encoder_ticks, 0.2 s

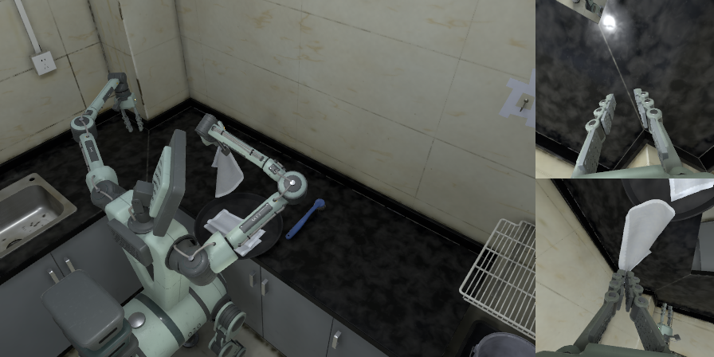R joints 109 16 -73 108 80 -84 33, 503 124 1065, 53 38 -76, -80 53 -29, 3. L joints 118 70 -121 43 -74 98 -169, 487 689 884, 1 -14 -99, -64 76 -11, 37. Torso joints 285. Camera -326 -827 2027, 56 48 -68, 65 -76 -1
3289,2235,1213,3279,2954,1097,2422,3,3396,2848,675,2537,1207,3162,125,37,285

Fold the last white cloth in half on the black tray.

3273,2145,1220,3212,2960,1126,2476,4,3396,2849,675,2537,1208,3162,125,37,285
